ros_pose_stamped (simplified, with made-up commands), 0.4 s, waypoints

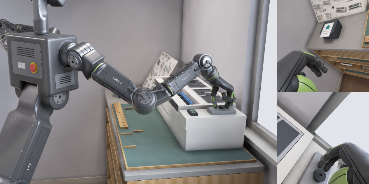R 416 -679 196, -1 -1 -100, 74 -68 -1, 34, tips 15 22 124, 24 71 125, 6 71 125, -10 40 64, -22 39 57. L 410 249 249, 1 0 -100, -100 1 -1, 47, tips 15 -16 125, 24 -78 126, 6 -78 126, -10 -40 66, -21 -39 59. Base. Camera -948 -1238 639, 78 57 -26, 59 -80 1
right_pose: {position: {x: 0.4162, y: -0.6792, z: 0.1960}, orientation: {x: -0.916, y: -0.402, z: 0.007, w: 0.000}}
right_gripper: {position: 0.0338}
right_thumb: {thumb_x: 0.0147, thumb_y: 0.0223, thumb_z: 0.1239}
right_index: {index_x: 0.0236, index_y: 0.0709, index_z: 0.1252}
right_middle: {middle_x: 0.0061, middle_y: 0.0712, middle_z: 0.1248}
right_ring: {ring_x: -0.0096, ring_y: 0.0404, ring_z: 0.0640}
right_little: {little_x: -0.0217, little_y: 0.0394, little_z: 0.0567}
left_pose: {position: {x: 0.4095, y: 0.2492, z: 0.2493}, orientation: {x: -0.704, y: 0.710, z: -0.001, w: 0.004}}
left_gripper: {position: 0.0473}
left_thumb: {thumb_x: 0.0154, thumb_y: -0.0158, thumb_z: 0.1246}
left_index: {index_x: 0.0240, index_y: -0.0781, index_z: 0.1255}
left_middle: {middle_x: 0.0061, middle_y: -0.0783, middle_z: 0.1256}
left_ring: {ring_x: -0.0102, ring_y: -0.0404, ring_z: 0.0658}
left_little: {little_x: -0.0210, little_y: -0.0389, little_z: 0.0595}
base: {forward: 0.0000, left: 0.0000, turn_left: 0.000}

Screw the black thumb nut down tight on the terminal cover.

right_pose: {position: {x: 0.4146, y: -0.6804, z: 0.1940}, orientation: {x: -0.704, y: -0.711, z: 0.003, w: 0.001}}
right_gripper: {position: 0.0217}
right_thumb: {thumb_x: 0.0147, thumb_y: 0.0305, thumb_z: 0.1239}
right_index: {index_x: 0.0236, index_y: 0.0628, index_z: 0.1252}
right_middle: {middle_x: 0.0061, middle_y: 0.0632, middle_z: 0.1248}
right_ring: {ring_x: -0.0097, ring_y: 0.0404, ring_z: 0.0649}
right_little: {little_x: -0.0207, little_y: 0.0392, little_z: 0.0596}
left_pose: {position: {x: 0.4102, y: 0.2486, z: 0.2491}, orientation: {x: -0.704, y: 0.710, z: -0.001, w: 0.005}}
left_thumb: {thumb_x: 0.0153, thumb_y: -0.0154, thumb_z: 0.1245}
left_index: {index_x: 0.0240, index_y: -0.0786, index_z: 0.1255}
left_middle: {middle_x: 0.0060, middle_y: -0.0790, middle_z: 0.1257}
left_ring: {ring_x: -0.0094, ring_y: -0.0396, ring_z: 0.0649}
left_little: {little_x: -0.0206, little_y: -0.0389, little_z: 0.0594}
base: {forward: 0.0000, left: 0.0000, turn_left: -0.001}
